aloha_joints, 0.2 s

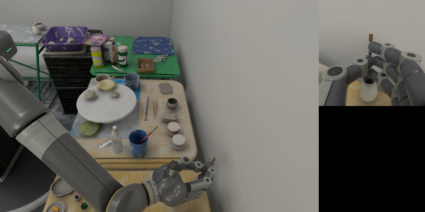R joints 42 90 13 43 71 67 -62, 869 -313 714, 90 41 -17, 42 -91 1, 0, tips 0 -7 175, 30 2 175, 0 11 178, -30 2 175. Torso joints 645. Camera 685 -603 1254, 7 73 -68, 100 -4 6
[0.737, 1.569, 0.224, 0.752, 1.240, 1.177, -1.089, 0.00, 0.000, -0.007, 0.175, 0.030, 0.002, 0.175, 0.000, 0.011, 0.178, -0.030, 0.002, 0.175, 0.645]

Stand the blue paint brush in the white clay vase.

[0.737, 1.569, 0.224, 0.752, 1.241, 1.176, -1.089, 0.00, 0.000, 0.009, 0.165, 0.030, -0.001, 0.174, 0.000, -0.002, 0.173, -0.030, -0.002, 0.173, 0.645]
